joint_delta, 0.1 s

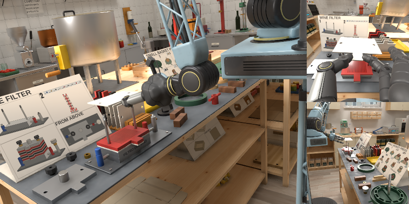R joints -55 47 18 138 76 -86 92, 442 349 214, 94 -13 -30, -15 -99 -3, 25, tips 0 -26 175, 30 95 176, 0 22 177, -30 95 176. Torso joints 659. Base. Camera -110 1036 472, 54 -79 -30, -84 -52 -13

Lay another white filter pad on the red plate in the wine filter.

R489530496488506487501486t500521492i500501500m500470487r500500500 B500500500
